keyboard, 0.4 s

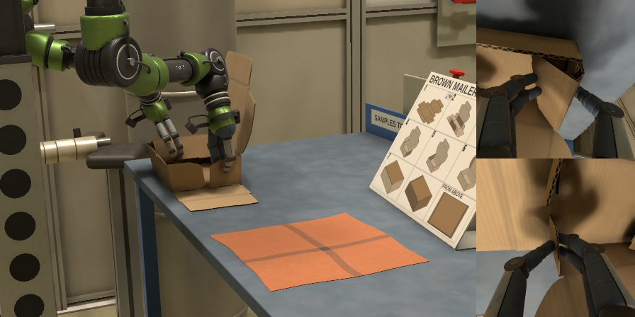R -52 478 1822, 1 97 23, -43 -20 88, 0, tips 0 -8 145, 12 7 147, -12 7 147. L -189 485 2022, 35 94 0, -29 10 95, 44, tips 0 29 145, 12 -35 146, -12 -29 146. Base. Camera 536, -1 25 97, 100 4 0

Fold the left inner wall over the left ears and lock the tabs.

L> a2 f6 w3 k5 z3 thumb 0 4 0 index 0 -3 0 middle 0 -2 0
